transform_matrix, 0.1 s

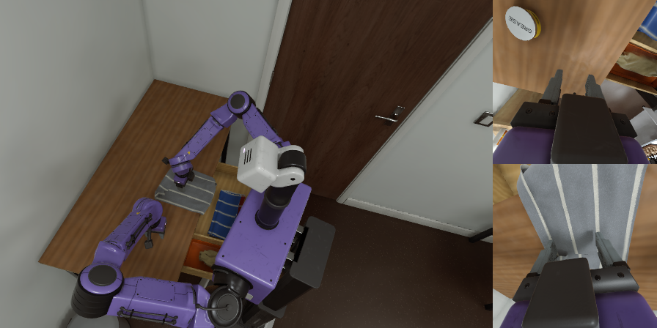R 454 -213 169, 1 -17 -98, -10 98 -17, 76. L 413 79 242, 0 0 -100, -94 -34 0, 46. Base. Camera 60 375 1365, 13 -56 -82, -90 -41 14
right matrix: -0.995 -0.103 0.015 0.454 -0.104 0.979 -0.174 -0.213 0.003 -0.175 -0.985 0.169; gripper: 0.076
left matrix: 0.342 -0.940 0.001 0.413 -0.940 -0.342 -0.002 0.079 0.003 -0.001 -1.000 0.242; gripper: 0.046
base: 0.000 0.000 0.000

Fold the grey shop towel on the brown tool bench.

right matrix: -0.993 -0.121 0.010 0.470 -0.121 0.991 -0.054 -0.207 -0.003 -0.055 -0.999 0.159; gripper: 0.080
left matrix: 0.342 -0.940 0.001 0.413 -0.940 -0.342 -0.002 0.079 0.002 -0.001 -1.000 0.242
